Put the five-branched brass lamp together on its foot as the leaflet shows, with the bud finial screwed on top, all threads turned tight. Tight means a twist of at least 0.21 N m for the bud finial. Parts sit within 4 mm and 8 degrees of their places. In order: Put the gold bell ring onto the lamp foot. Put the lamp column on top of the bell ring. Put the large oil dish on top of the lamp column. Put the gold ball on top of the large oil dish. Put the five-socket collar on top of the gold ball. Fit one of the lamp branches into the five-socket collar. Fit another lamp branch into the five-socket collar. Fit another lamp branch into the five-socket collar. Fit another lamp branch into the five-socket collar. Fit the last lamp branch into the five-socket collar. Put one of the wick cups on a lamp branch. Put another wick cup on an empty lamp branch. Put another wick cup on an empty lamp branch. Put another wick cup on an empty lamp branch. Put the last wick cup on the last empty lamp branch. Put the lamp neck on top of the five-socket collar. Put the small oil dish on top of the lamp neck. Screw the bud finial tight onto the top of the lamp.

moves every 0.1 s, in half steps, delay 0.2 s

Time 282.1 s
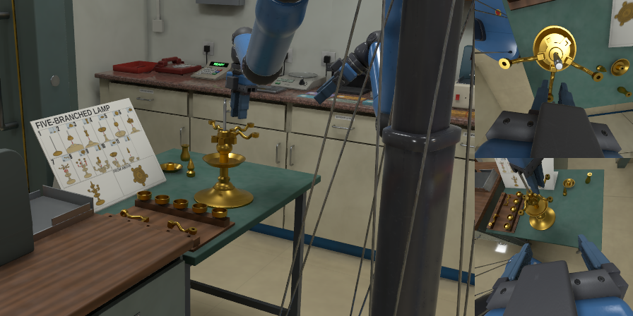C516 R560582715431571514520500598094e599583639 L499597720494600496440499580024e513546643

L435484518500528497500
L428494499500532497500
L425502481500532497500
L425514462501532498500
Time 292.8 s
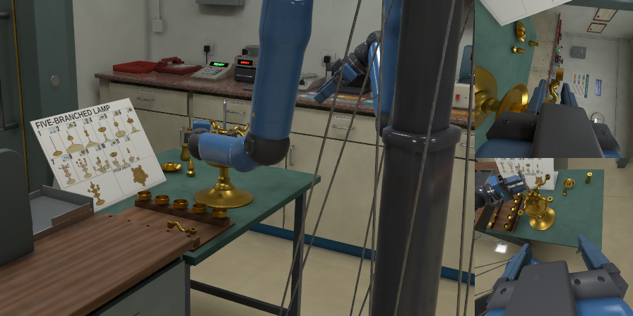C516 R560582715431571514520500598094e599583639 L471608708492510599507401510033e515582583

hold
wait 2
L501500493
L501498483
L503496466
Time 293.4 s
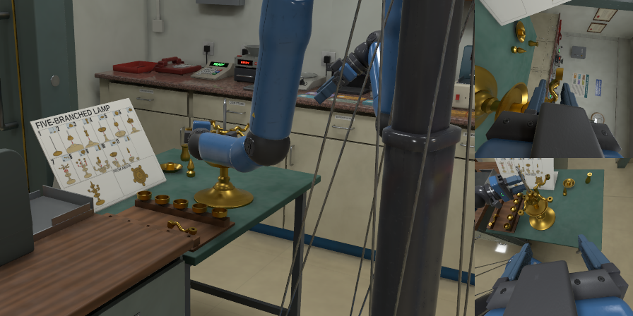C516 R560582715431571514520500598094e599583639 L471608708492510599507401510033e515582582

L503494453497500500500
L503500444489504504500
L502508442478506507491
L501520430464508511500
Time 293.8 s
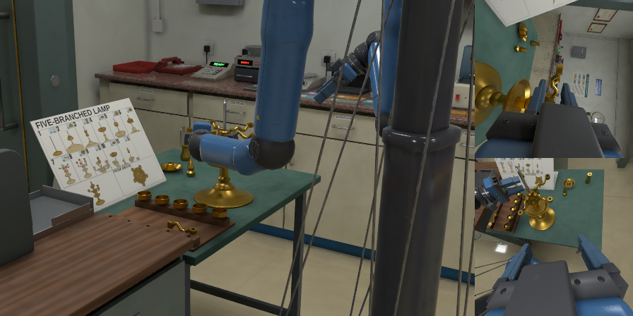C516 R560582715431571514520500598094e599583639 L472607699493512599508401513033e519583574

L499528418456510515500
L497536408452512517500
L495540401448512518500
L493540400448512521500
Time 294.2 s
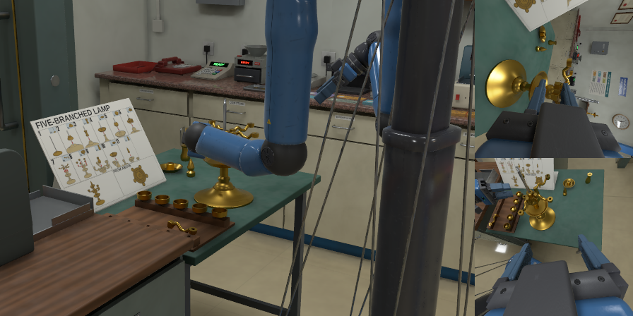C516 R560582715431571514520500598094e599583639 L472612683497538592519410538029e525583566

L493538400449514523500
L493540400448514524500
L492540399448514524500
L490540400450514525500
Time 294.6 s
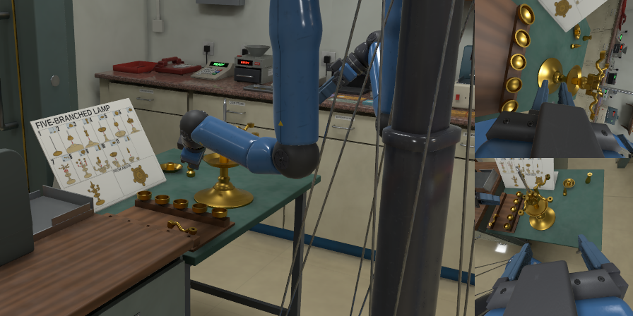C516 R560582715431571514520500598094e599583639 L471621661496570571536435566024e530583562

L489540402450514528500
L488540409451512530500
L488538419455512528500
L490530441463510521500
